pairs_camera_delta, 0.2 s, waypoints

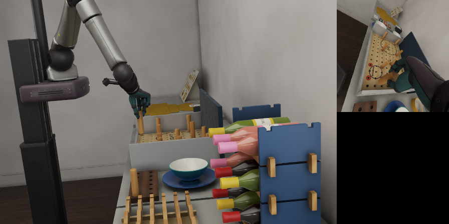R -125 11 1554, 12 95 28, 35 -30 89, 18, tips 15 31 124, 24 64 125, 6 63 125, -10 42 56, -22 42 51. Base. Camera 556, -8 -98 -19

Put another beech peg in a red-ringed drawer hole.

position x=-9 y=-3 z=+72 rotation rx=-0.6 ry=-6.9 rz=-1.3 grip=-15 thumb thumb_x=+1 thumb_y=+13 thumb_z=-4 index index_x=-1 index_y=-7 index_z=-2 middle middle_x=+0 middle_y=-7 middle_z=-3 ring ring_x=+0 ring_y=+0 ring_z=+1 little little_x=+0 little_y=+0 little_z=+0 | base forward=+0 left=+0 turn_left=+0.0
